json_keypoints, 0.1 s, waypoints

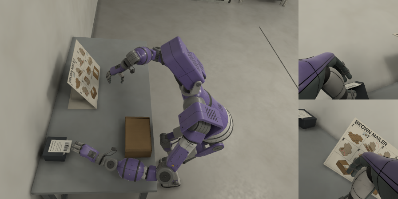R 504 -249 964, 0 0 -100, 100 0 0, 62, tips 15 8 125, 21 85 125, 4 85 125, -13 86 122. L 694 176 872, 69 -52 -51, -59 2 -81, 28, tips 15 -25 125, 21 -68 125, 4 -69 125, -13 -70 122. Base. Camera 456 792 2054, -12 -63 -77, -99 5 11
{"right": {"points": [504.1, -249.0, 1083.5, 463.1, -248.8, 963.5, 545.2, -248.8, 963.6], "thumb": [15.3, 8.3, 124.6], "index": [21.1, 85.4, 125.0], "middle": [3.9, 85.2, 125.4], "ring": [-12.6, 86.0, 121.5]}, "left": {"points": [612.0, 237.9, 933.3, 680.3, 176.3, 852.6, 708.6, 175.5, 891.4], "thumb": [15.2, -25.4, 124.6], "index": [21.0, -68.2, 125.4], "middle": [3.9, -68.6, 125.2], "ring": [-12.9, -69.7, 121.9]}, "base": [0.0, 0.0, 0.000]}

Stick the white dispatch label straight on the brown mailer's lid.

{"right": {"points": [504.0, -248.4, 1083.2, 463.1, -248.2, 963.2, 545.1, -248.2, 963.2], "thumb": [15.4, 8.1, 124.6], "index": [21.0, 85.5, 125.0], "middle": [3.9, 85.4, 125.4], "ring": [-12.6, 85.7, 121.6]}, "left": {"points": [630.0, 236.2, 932.9, 699.8, 175.6, 852.7, 727.1, 174.6, 891.1], "index": [21.0, -68.0, 125.5], "middle": [3.9, -67.9, 124.8]}, "base": [0.3, -0.1, 0.000]}
